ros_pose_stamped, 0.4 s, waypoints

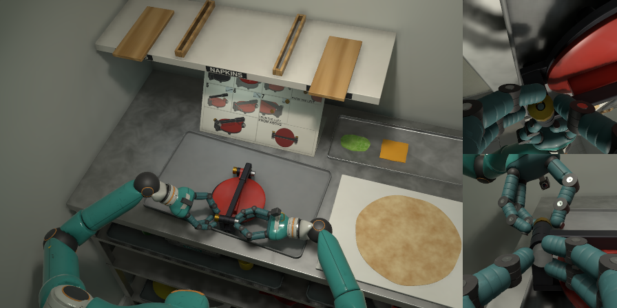R 486 1 72, -13 99 -10, 99 13 1, 6, tips 0 -13 145, 12 10 145, -12 11 146. L 479 84 72, 20 -69 -70, 94 -6 33, 15, tips 0 21 145, 12 -3 141, -12 -20 146. Base. Camera -219 -333 1374, 56 27 -78, 34 -94 -7
right_pose: {position: {x: 0.4863, y: 0.0007, z: 0.0716}, orientation: {x: -0.489, y: -0.559, z: -0.445, w: 0.501}}
right_gripper: {position: 0.0063}
right_thumb: {thumb_x: 0.0000, thumb_y: -0.0131, thumb_z: 0.1451}
right_index: {index_x: 0.0115, index_y: 0.0097, index_z: 0.1450}
right_middle: {middle_x: -0.0115, middle_y: 0.0110, middle_z: 0.1457}
left_pose: {position: {x: 0.4793, y: 0.0842, z: 0.0724}, orientation: {x: 0.713, y: 0.583, z: -0.154, w: 0.358}}
left_gripper: {position: 0.0151}
left_thumb: {thumb_x: 0.0000, thumb_y: 0.0205, thumb_z: 0.1450}
left_index: {index_x: 0.0115, index_y: -0.0033, index_z: 0.1406}
left_middle: {middle_x: -0.0115, middle_y: -0.0200, middle_z: 0.1463}
base: {forward: 0.0000, left: 0.0000, turn_left: 0.000}

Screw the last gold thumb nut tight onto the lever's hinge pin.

right_pose: {position: {x: 0.4869, y: 0.0036, z: 0.0715}, orientation: {x: -0.488, y: -0.561, z: -0.442, w: 0.501}}
right_gripper: {position: 0.0000}
right_thumb: {thumb_x: 0.0000, thumb_y: 0.0052, thumb_z: 0.1360}
right_index: {index_x: 0.0115, index_y: 0.0066, index_z: 0.1450}
right_middle: {middle_x: -0.0115, middle_y: -0.0037, middle_z: 0.1388}
left_pose: {position: {x: 0.4804, y: 0.0851, z: 0.0725}, orientation: {x: 0.677, y: 0.620, z: -0.268, w: 0.292}}
left_gripper: {position: 0.0265}
left_thumb: {thumb_x: 0.0000, thumb_y: 0.0228, thumb_z: 0.1449}
left_index: {index_x: 0.0115, index_y: -0.0203, index_z: 0.1462}
left_middle: {middle_x: -0.0115, middle_y: -0.0213, middle_z: 0.1463}
